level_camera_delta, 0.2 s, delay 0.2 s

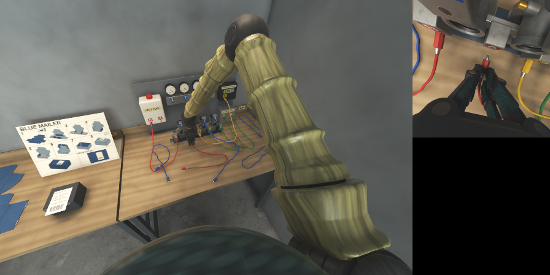R -104 700 692, -3 99 11, 95 -1 32, 12. Base. Head -17 44. Camera 760, 0 69 72, 100 0 0

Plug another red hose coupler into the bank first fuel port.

R494500516500500500488 B500500500 E500500
